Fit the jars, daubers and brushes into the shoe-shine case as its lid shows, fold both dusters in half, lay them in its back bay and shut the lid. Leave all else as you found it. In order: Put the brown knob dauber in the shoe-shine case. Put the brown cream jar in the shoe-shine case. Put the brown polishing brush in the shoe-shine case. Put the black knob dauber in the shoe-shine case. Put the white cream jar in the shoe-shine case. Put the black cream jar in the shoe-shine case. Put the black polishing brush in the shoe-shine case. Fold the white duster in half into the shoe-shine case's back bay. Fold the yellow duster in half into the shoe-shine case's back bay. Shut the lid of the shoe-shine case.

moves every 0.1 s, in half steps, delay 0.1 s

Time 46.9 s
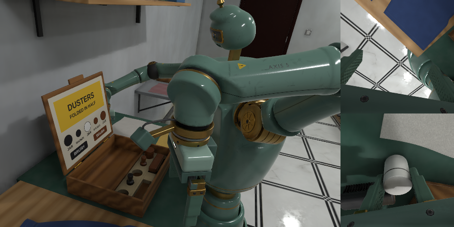C526 R434660513505597475598500520041e490583563 L514580335501600499480501598110e586513341

R503430500
R501454501
R500482500
hold
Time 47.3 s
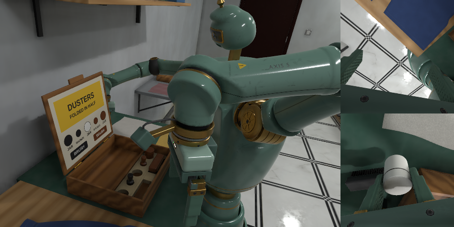C526 R434649513505597475598500520041e490579565 L515580335501600499480501598110e586513341

hold
R510468502
R524440506500498500500
R552438510500492500500
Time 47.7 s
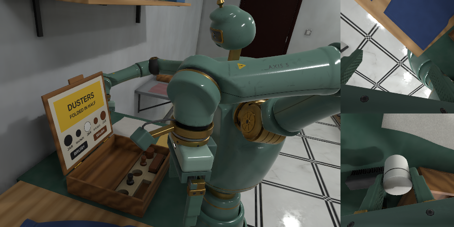C526 R434647513505597475598500520041e491578566 L514580335501600499480501598110e586513341

R581452513500488500500
R600472516501486499500
R604488509501484499500
R602496485500482497500
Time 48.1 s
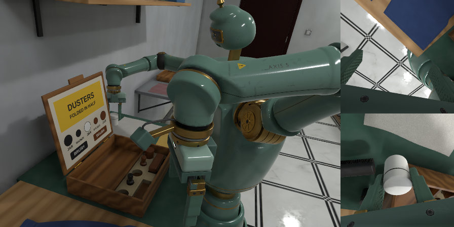C526 R452637516506597476596501528041e503573578 L514580335501600499480501598110e586513341

R593498458500482497500
R574500429501482499500e484496490
R555500411500482500500e459500472
R540498400499482499500
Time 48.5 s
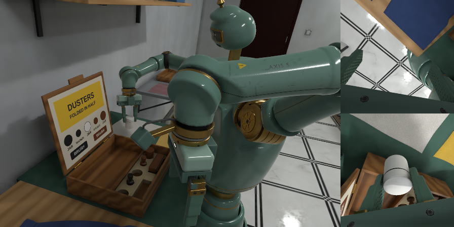C526 R468637508509597478592500539041e504572579 L515580335501600499480501598110e586514342

R529500400499484499500
R526500397499486499500
R526498397499486499500
R525498398500486500500
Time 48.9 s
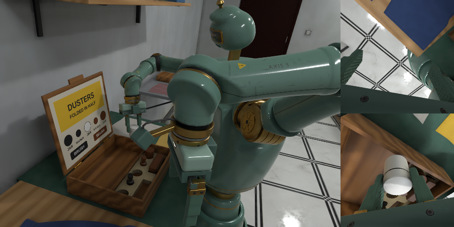C526 R475637487513597479587500550041e491575567 L514580335501600499480501598110e586514342

R523498397499486501500
R523500397497486500500
R525504398497486500500
R521514406497486500500
